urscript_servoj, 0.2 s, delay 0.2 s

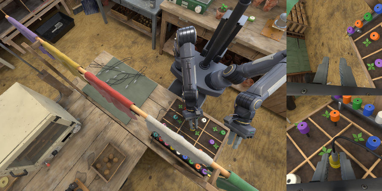R joints -40 43 -5 99 15 4 147, 511 159 137, 48 57 -67, 76 -65 0, 20. L joints 8 5 19 100 116 -51 -6, 533 317 315, 65 36 -67, -37 -62 -69, 20. Torso joints 510. Base. Camera 785 18 1018, -28 -26 -92, -59 80 -5
servoj([-0.6943, 0.7546, -0.0920, 1.7250, 0.2609, 0.0626, 2.5686]) # right
rq_move(209) # right
servoj([0.1390, 0.0853, 0.3374, 1.7382, 2.0238, -0.8827, -0.0967]) # left
rq_move(210) # left
set_torso([0.510])
set_base([0.000, 0.000, 0.0000])

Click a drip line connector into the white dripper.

servoj([-0.6976, 0.6622, -0.0919, 1.7910, 0.2694, 0.0587, 2.5617]) # right
servoj([0.1389, 0.0848, 0.3375, 1.7390, 2.0238, -0.8825, -0.0963]) # left
